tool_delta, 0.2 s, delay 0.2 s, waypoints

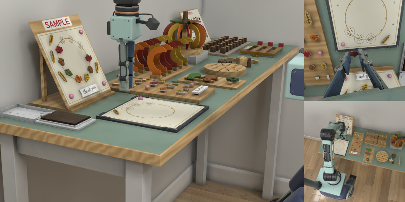R -63 339 1332, 0 100 1, -28 1 -96, 25. Base. Camera 401, 0 28 96, 100 -2 0

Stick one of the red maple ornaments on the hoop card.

R519548503499500499495 B499500500
